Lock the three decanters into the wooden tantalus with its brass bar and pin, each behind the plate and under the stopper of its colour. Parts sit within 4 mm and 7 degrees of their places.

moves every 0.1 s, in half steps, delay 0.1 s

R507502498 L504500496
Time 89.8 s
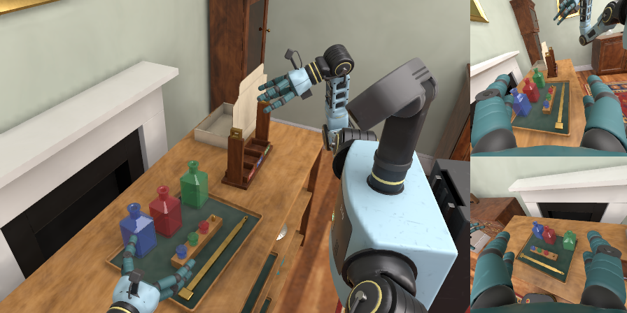C535 R524617482414550498510521597111t519434631i519566631m481566631r481434631e595660502 L464655372529508595593521470112t519566631i519434631m481434631r481566631e522667287

R507498498 L497506492
R506514497e506500508 L498520493e470516535
R506534497e506520508 L503540494501498501500e471536533
R506550497e506536508 L504554496e471550533
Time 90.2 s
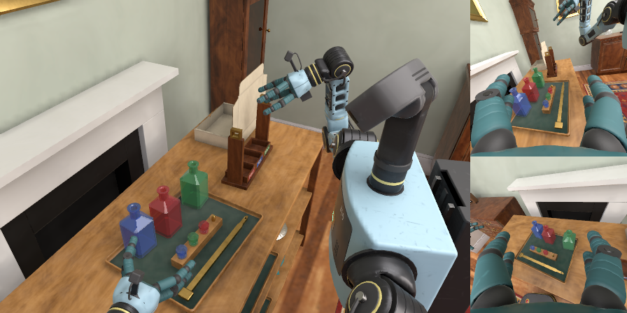C535 R524618482414550498510521597111t519434631i519566631m481566631r481434631e595661502 L463657372528508596593521471112t519566631i519434631m481434631r481566631e522667287

R507554498e504540507 L504558496e471554533
R507546498e505532510 L506550497e471548533
R507530498 L506534497e471532533
hold
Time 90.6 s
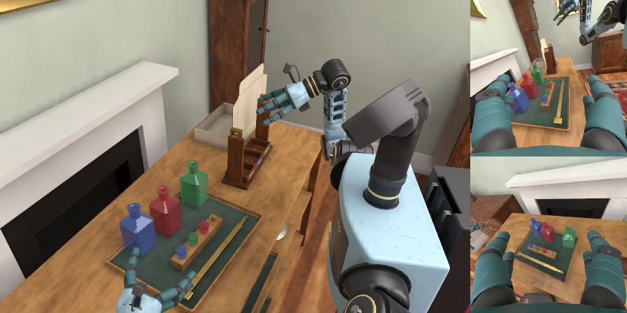C535 R524627482414550498510521597111t519434631i519566631m481566631r481434631e595670502 L463666372528508596593522471112t519566631i519434631m481434631r481566631e522676287

hold
hold
hold
B500500497
B499498485
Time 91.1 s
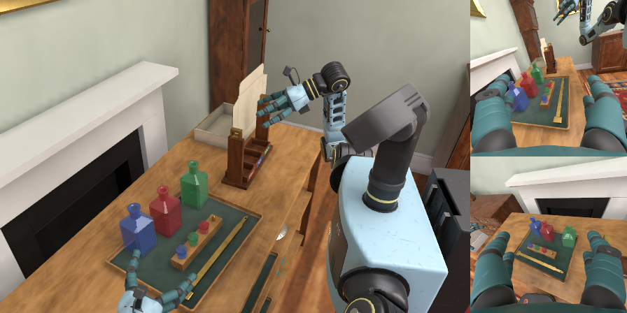C535 R524628482414550498510521597111t519434631i519566631m481566631r481434631e595672502 L463667372528508596593522471112t519566631i519434631m481434631r481566631e522678287

B497495468
B496492452
B495490442
B495490439
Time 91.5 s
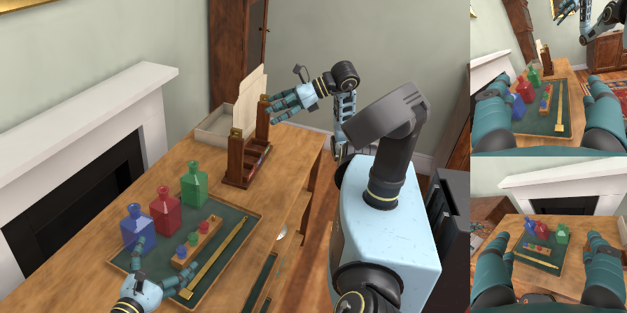C535 R534628489414550505518521596111t519434631i519566631m481566631r481434631e607672503 L464667384536508593590522463112t519566631i519434631m481434631r481566631e516678295

B495491445
B496493457
B498496474
hold
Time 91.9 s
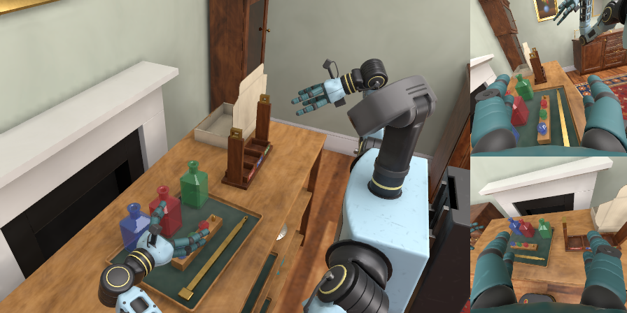C535 R556628502416550519533521592111t519434631i519566631m481566631r481434631e630672503 L470667409551508586583522449112t519566631i519434631m481434631r481566631e506678313

hold
hold
hold
hold
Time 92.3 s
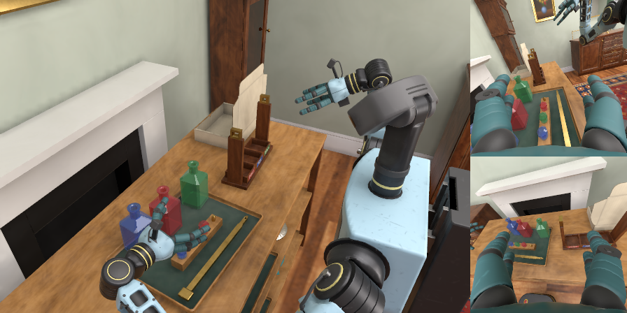C535 R557628502416550520535521591111t519434631i519566631m481566631r481434631e632672502 L470667411552508585582522448112t519566631i519434631m481434631r481566631e505678315

hold
hold
hold
R502508510501498499500t500511500i500490500m500490500r500510500
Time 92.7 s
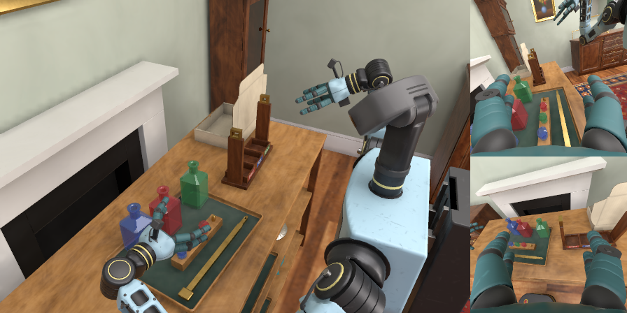C535 R558628502416550520535521591111t519434631i519566631m481566631r481434631e632672502 L471667411552508585582522448112t519566631i519434631m481434631r481566631e505678314

R497514527503496500500t500512500i500488500m500488500r500512500 L504500496
R486526556506492500500t500511500i500489500m500489500r500511500
R473538576507488498500t500511499i500490499m500490499r500510499
R453554576510488498500t500511500i500489500m500489500r500511500
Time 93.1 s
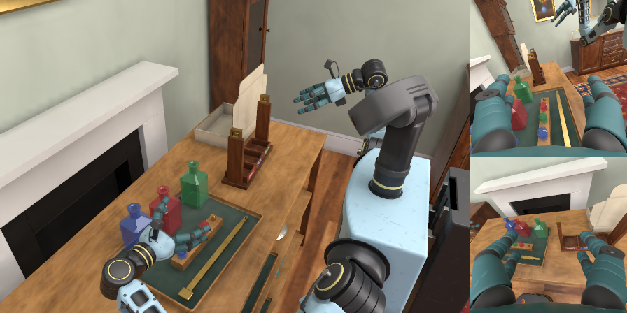C535 R556630508416550519532519593091t519447631i519554632m481554632r481446632e632674501 L471667411552508585582522448112t519566631i519434631m481434631r481566631e505678314

R435568563511490497500t500511500i500489500m500489500r500511500
R420580535510492498500t500512500i500489500m500489500r500512500
R410584508510494498500t500511500i500489500m500489500r500511500
R402586485t500505500i500490500m500490500r500510500
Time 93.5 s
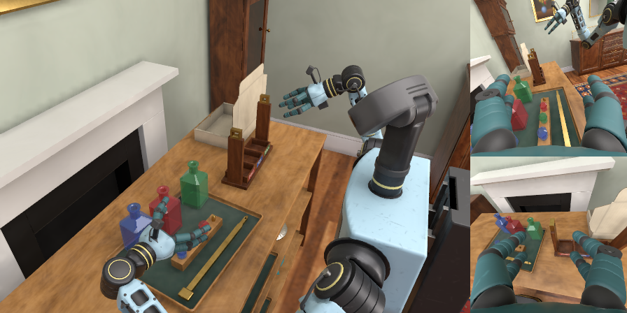C535 R545641518416551516527514595065t519461631i519542631m481542631r481458631e633679498 L471667411552508585582522448112t519566631i519434631m481434631r481566631e505678314

R400586469506498500500t500504500i500496500m500496500r500504500
R400584458506498500500i500496500m500496500r500504500
R399582452506496500500t500505499i500494499m500494499r500506499
R397580449t500501500i500499500m500499500r500501500
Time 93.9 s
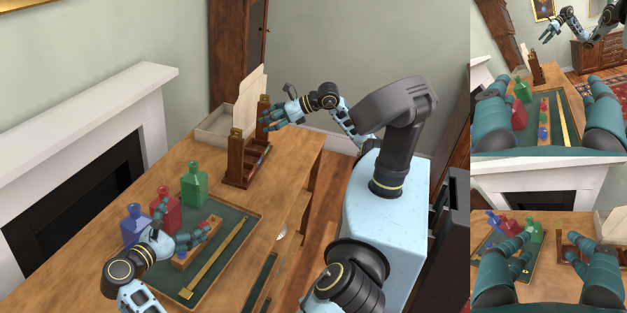C535 R527655515416552517526510596052t519466631i519535631m481535631r481465631e634679497 L471667411552508585582522448112t519566631i519434631m481434631r481566631e505678314

R397574455504498501500i500499500m500499500r500501500e445428561
R397576466504500498500e420446556
R395570475506500497500e393466547
R386560475507496498500e361502526
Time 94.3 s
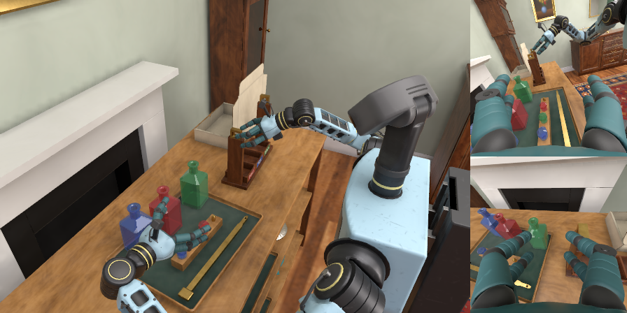C535 R509667509417553518526508596050t519467631i519533631m481533631r481467631e630672503 L471667411552508585582522448112t519566631i519434631m481434631r481566631e505678314

R379548474507494498500
R370538474507492498500
R366530476507492498500
R371530477510492498500
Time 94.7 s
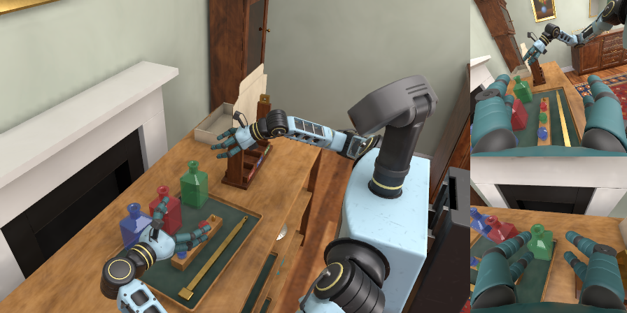C535 R488675506418554518524504597050t519467631i519533631m481533631r481467631e612673506 L471667411552508585582522448112t519566631i519434631m481434631r481566631e505678314

R382532480508492500500
R409532483506494500500
R439528489503496500500
R469520495
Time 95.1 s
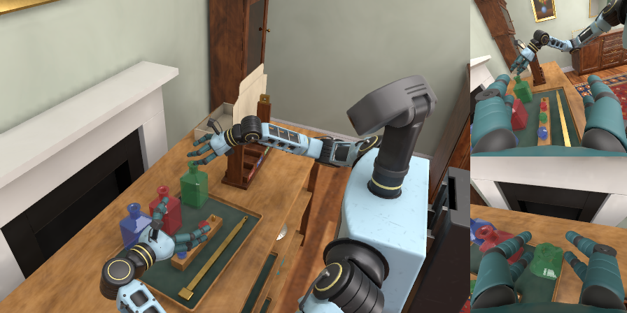C535 R470680504418555517520500598050t519467631i519533631m481533631r481467631e592677502 L470667411552508585582522448112t519566631i519434631m481434631r481566631e505678314

R489510498
hold
hold
hold
R504514501t500503499i500496499m500496499r500504499
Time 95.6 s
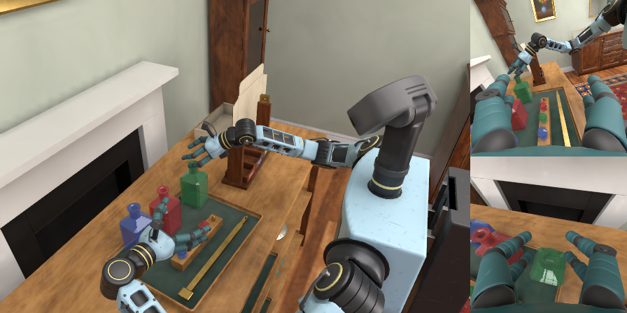C535 R466682503418555516519500598050t519467631i519533631m481533631r481467631e588678500 L471667411552508585582522448112t519566631i519434631m481434631r481566631e505678314

R503528503500500503500t500506499i500491499m500491499r500509499
R503540503t500502500i500497500m500497500r500503500
R504540501t500499500i500501500m500501500r500498500
R506530500t500497501
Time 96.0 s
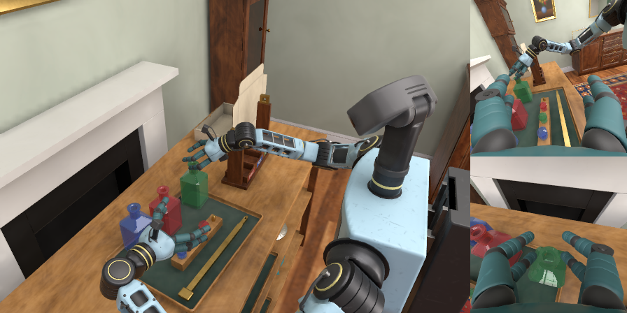C535 R466686504417554516519500598041t519471631i519528631m481528631r481472631e589679500 L471667411552508585582522448112t519566631i519434631m481434631r481566631e505678314

Ri500503500m500503500
R506508500
Rt500506500i500494500m500494500r500506500
Rt500512499i500488500m500488500r500511500
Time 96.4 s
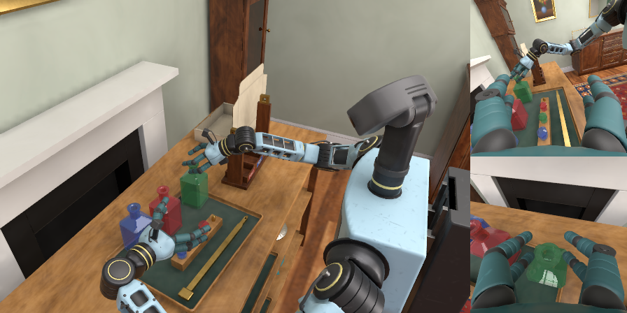C535 R466689504417554516519500598046t519468631i519531631m481531631r481469631e590680499 L471667411552508585582522448112t519566631i519434631m481434631r481566631e505678314

Rr500512500
Rt500503499i500496499m500496499r500505499
Rt500503500i500497500m500497500r500503500
Ri500497499m500496499r500503499
Rt500506499i500491498m500491498r500509498
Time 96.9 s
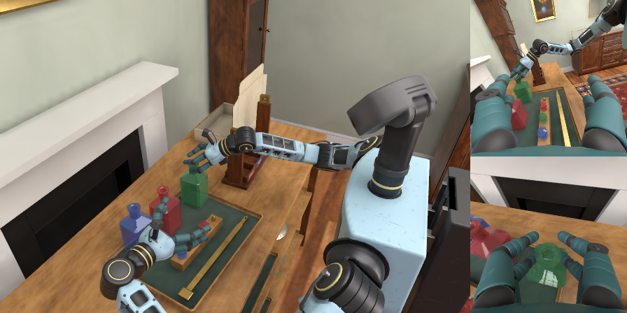C535 R466689504417554516519500598026t519478630i519521630m481522631r481478631e590680499 L471667411552508585582522448112t519566631i519434631m481434631r481566631e505678314

Rt500508498i500487496m500486496r500514496
hold
Rt500503499i500494498m500488496
Rt500495502i500509504m500499501r500502501
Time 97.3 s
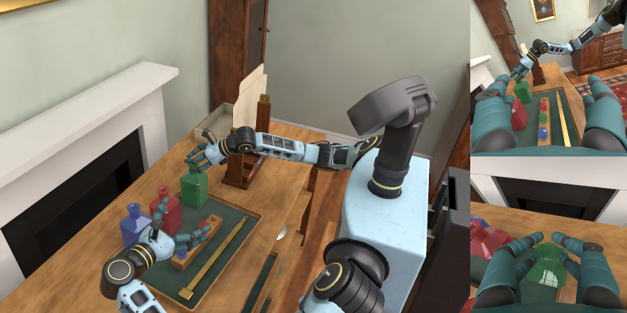C535 R466689504417554516519500598007t519486629i519510628m481520631r481479631e590680499 L471667411552508585582522448112t519566631i519434631m481434631r481566631e505678314

hold
R506496500t500495502
R504482501r500504500
R503466500i500502500m500497499r500504499
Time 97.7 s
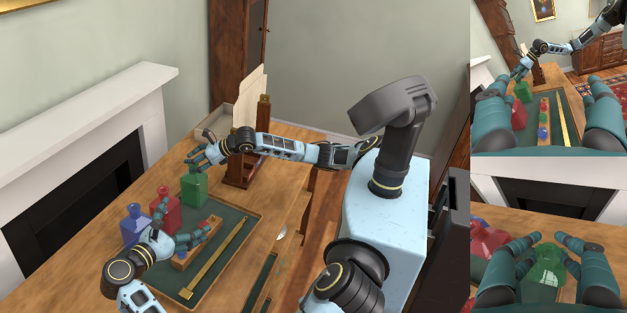C535 R466689504417554516519500598019t519482631i519517631m481521632r481478632e590680499 L471667411552508585582522448112t519566631i519434631m481434631r481566631e505678314

R504450498r500505499
R507444498m500496499r500506498
R508456497m500495498
Rm500494498r500507498
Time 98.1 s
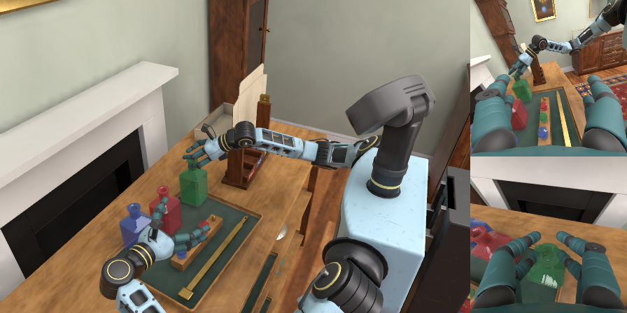C535 R466683504417554516519500598021t519481631i519519631m481522632r481478632e589678500 L470667411552508585583521448112t519566631i519434631m481434631r481566631e505678314

Rr500507497
R506494500m500493498r500508497
hold
Rm500492498r500508497
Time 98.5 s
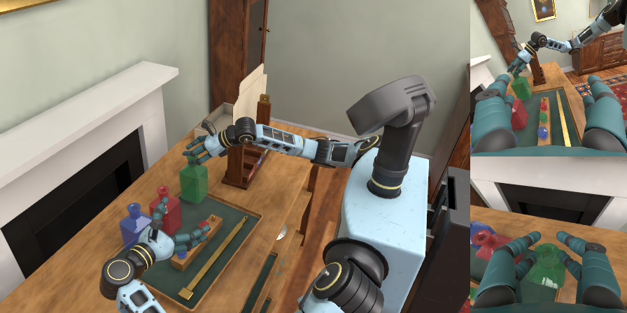C535 R466681504417554516519500598022t519481631i519519631m481522632r481478632e588677501 L470667411552508585583521448112t519566631i519434631m481434631r481566631e505678314

Rm500492497r500509497
hold
Rm500491497r500510497
Rm500491497r500510496
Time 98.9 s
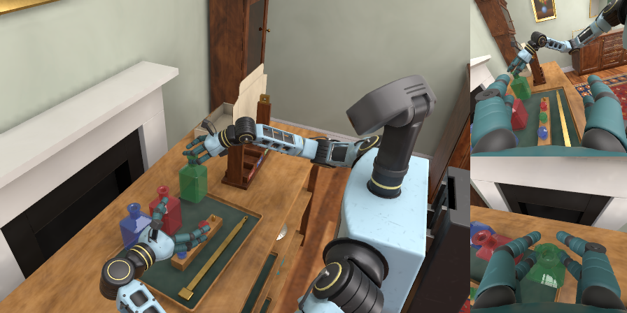C535 R466680504417554516519500598022t519481631i519519631m481521631r481479632e588677501 L470667411552508585583521448112t519566631i519434631m481434631r481566631e505678314

hold
Rm500490497r500511496
hold
Rm500489497
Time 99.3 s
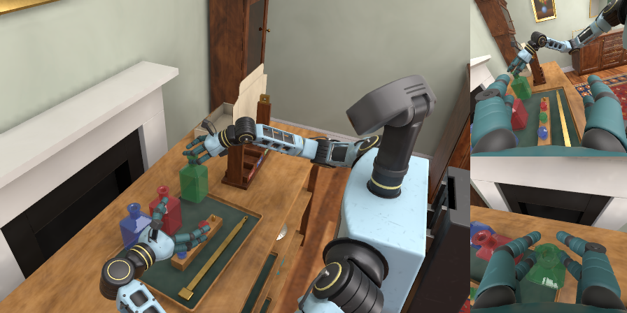C535 R466681504417554516519500598022t519481631i519519631m481521631r481479631e588677501 L470667411552508585583521448112t519566631i519434631m481434631r481566631e505678314

Rr500512496
hold
Rm500489497r500513496
Rm500488497
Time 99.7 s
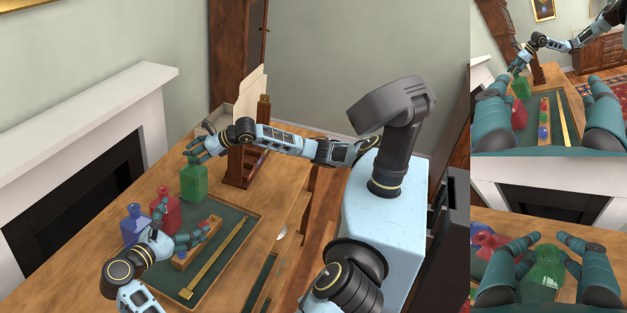C535 R466681504417554516519500598022t519481631i519519631m481521631r481479631e588677501 L470667411552508585583521448112t519566631i519434631m481434631r481566631e505678314

hold
R507496501500502500500r500514496
R506492505500504500500m500488496
R506484514500508500500m500487496r500515495
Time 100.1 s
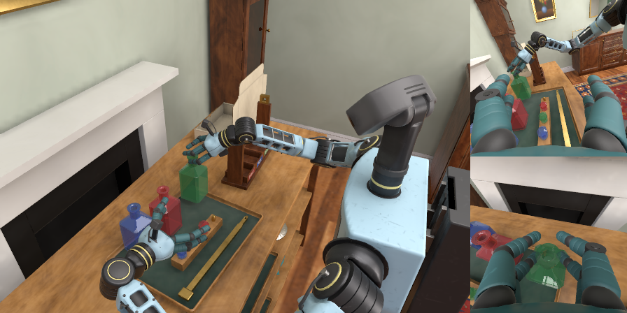C535 R466681504417554516519500598022t519481631i519519631m481521632r481479631e588677501 L470667411552508585583521448112t519566631i519434631m481434631r481566631e505678314

R507476528499512499500
R506464544499518499500r500515495
R503454561499526499500r500516495
R504442575499532499500m500486496e432470485
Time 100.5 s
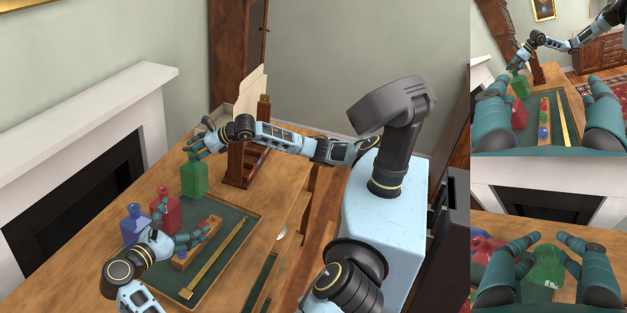C535 R466678508419554521525500597022t519481631i519519631m481521632r481479632e587676501 L470667411552508585583521448112t519566631i519434631m481434631r481566631e505678314

R506432590499538499500m500486495r500516494e426464483
R509426596499542499500r500517494e423452485
R513422597499546499500m500485495e429432494
R521422594500546500500e439416503
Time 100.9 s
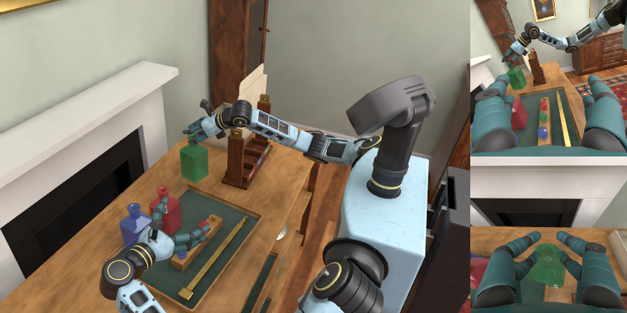C535 R466668522425555535543500590022t519481631i519519631m481520631r481479632e582671501 L470667411552508585583521448112t519566631i519434631m481434631r481566631e505678314

R531424590500548500500e451408506
R544430582500548500500m500485495r500518494e459410506
R555436570499548501500r500518493e468420502
R567442560500548503500e475432501
